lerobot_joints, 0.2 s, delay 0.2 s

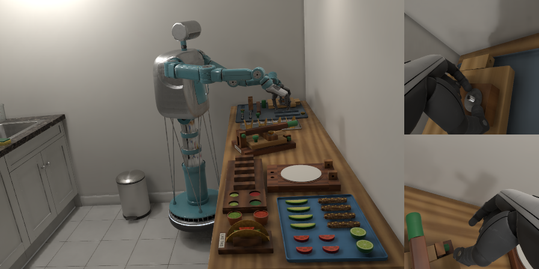R joints 88 32 -84 35 -99 51 -159, 703 -375 223, 4 16 -99, 97 -25 -1, 28, tips 14 17 124, 15 77 125, 6 43 74. L joints 50 14 -9 49 -18 -73 58, 624 419 65, 0 6 -100, -55 -83 -6, 17, tips 18 -24 107, 18 -67 108, 6 -44 64. Torso joints 405. Base. Camera 950 -2261 734, -34 89 -31, 94 32 -11
{"right_j1.pos": 88.4, "right_j2.pos": 32.1, "right_j3.pos": -83.7, "right_j4.pos": 34.5, "right_j5.pos": -98.9, "right_j6.pos": 50.9, "right_j7.pos": -158.7, "right_grip.pos": 30, "right_thumb_x.pos": 14.5, "right_thumb_y.pos": 16.9, "right_thumb_z.pos": 124.2, "right_index_x.pos": 14.8, "right_index_y.pos": 77.5, "right_index_z.pos": 125.4, "right_middle_x.pos": 6.2, "right_middle_y.pos": 43.2, "right_middle_z.pos": 73.7, "left_j1.pos": 49.9, "left_j2.pos": 13.7, "left_j3.pos": -9.1, "left_j4.pos": 48.6, "left_j5.pos": -18.4, "left_j6.pos": -72.5, "left_j7.pos": 58.0, "left_grip.pos": 17, "left_thumb_x.pos": 17.6, "left_thumb_y.pos": -24.2, "left_thumb_z.pos": 107.2, "left_index_x.pos": 17.7, "left_index_y.pos": -67.4, "left_index_z.pos": 107.7, "left_middle_x.pos": 6.2, "left_middle_y.pos": -44.4, "left_middle_z.pos": 64.0, "t1.pos": 404.5, "forward.pos": 0.0, "left.pos": 0.0, "turn_left.pos": 0.0}

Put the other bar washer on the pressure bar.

{"right_j1.pos": 88.4, "right_j2.pos": 32.1, "right_j3.pos": -83.7, "right_j4.pos": 34.5, "right_j5.pos": -98.8, "right_j6.pos": 50.9, "right_j7.pos": -158.7, "right_grip.pos": 29, "right_thumb_x.pos": 14.6, "right_thumb_y.pos": 17.3, "right_thumb_z.pos": 124.2, "right_index_x.pos": 14.8, "right_index_y.pos": 77.5, "right_index_z.pos": 125.4, "right_middle_x.pos": 6.2, "right_middle_y.pos": 43.3, "right_middle_z.pos": 73.9, "left_j1.pos": 49.8, "left_j2.pos": 13.7, "left_j3.pos": -9.1, "left_j4.pos": 48.5, "left_j5.pos": -18.4, "left_j6.pos": -72.5, "left_j7.pos": 58.0, "left_grip.pos": 19, "left_thumb_x.pos": 17.4, "left_thumb_y.pos": -22.3, "left_thumb_z.pos": 107.1, "left_index_x.pos": 17.6, "left_index_y.pos": -68.4, "left_index_z.pos": 107.7, "left_middle_x.pos": 6.2, "left_middle_y.pos": -44.4, "left_middle_z.pos": 63.9, "t1.pos": 404.5, "forward.pos": 0.0, "left.pos": -0.1, "turn_left.pos": 0.0}
